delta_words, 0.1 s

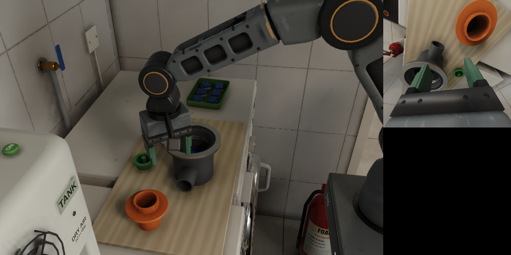R -69 505 623, 1 100 0, -92 1 -40, 68. Base. Camera 1511, -2 58 81, 100 4 0

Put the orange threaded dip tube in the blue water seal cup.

R left 28 down 2 near 45 ccw 10 open 8 B500500500
